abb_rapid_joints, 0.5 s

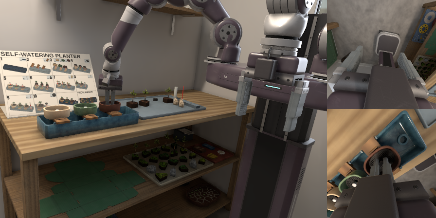R joints 44 42 37 73 -25 27 98, 343 -524 94, -10 -17 -98, -87 50 0, 11. L joints -4 7 32 109 0 32 4, 379 167 251, 0 0 -100, 0 -100 0, 94. Torso joints 843. Base. Camera 850 383 380, -65 -71 -27, -76 65 10
T_ROB_R: MoveAbsJ [44.2,42.3,37.0,73.2,-24.9,27.0,98.1], vmax, fine, tool0;
T_ROB_R: g_MoveTo 11.2;
T_ROB_L: MoveAbsJ [-3.8,6.6,32.0,109.3,0.0,32.0,3.8], vmax, fine, tool0;
T_ROB_L: g_MoveTo 94.0;
Set_torso [842.7];
Set_base [0.0,0.0,0.0];

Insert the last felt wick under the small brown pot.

T_ROB_R: MoveAbsJ [44.3,42.5,37.1,73.1,-25.0,26.7,98.1], vmax, fine, tool0;
T_ROB_R: g_MoveTo 22.2;
